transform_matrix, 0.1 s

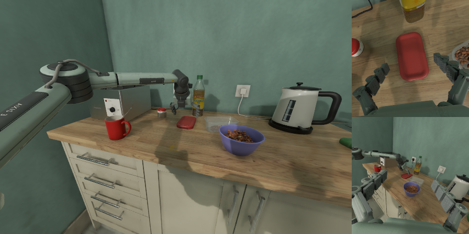R 362 -222 1235, 76 65 -7, 64 -76 -6, 116. L 777 161 975, 57 0 -82, 0 -100 0, 116. Head 17 20. Camera 157 28 1187, 90 28 -34, 30 -95 0
right matrix: 0.089 0.643 0.761 0.362 0.003 -0.764 0.645 -0.222 0.996 -0.055 -0.070 1.235; gripper: 0.116
left matrix: 0.818 0.000 0.575 0.777 -0.001 -1.000 0.001 0.161 0.575 -0.002 -0.818 0.975; gripper: 0.116
head: 0.302 0.345

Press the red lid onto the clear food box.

right matrix: 0.089 0.643 0.761 0.362 0.003 -0.764 0.645 -0.223 0.996 -0.055 -0.070 1.235
left matrix: 0.817 0.004 0.577 0.785 0.001 -1.000 0.004 0.162 0.577 -0.003 -0.817 0.963
